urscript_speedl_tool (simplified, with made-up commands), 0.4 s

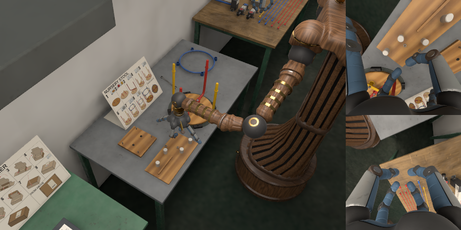R 654 1190 2081, 0 100 0, 13 0 99, 40, tips 0 -30 179, 30 0 179, 0 30 179, -29 0 178. L 42 1443 1120, 1 100 1, -56 1 -83, 22, tips 0 21 163, 145 0 159, -1 -21 163, -146 0 158. Base. Camera 1579, 1 75 66, 100 -1 0

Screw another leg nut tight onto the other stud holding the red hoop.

right: speedl(in_tool([0.000, 0.000, 0.000, 0.00, 0.00, 0.00]), a=5)
right: rq_move(203)
right: set_thumb([0.000, 0.000, 0.000])
right: set_index([0.000, 0.000, 0.000])
right: set_middle([0.000, 0.000, 0.000])
right: set_ring([0.000, 0.000, 0.000])
left: speedl(in_tool([0.023, 0.046, 0.189, 0.00, 0.01, -0.04]), a=5)
left: rq_move(226)
left: set_thumb([0.000, 0.000, 0.000])
left: set_index([0.000, 0.000, 0.000])
left: set_middle([0.000, 0.000, 0.000])
left: set_ring([0.000, 0.000, 0.000])
set_base([0.000, 0.000, 0.000])
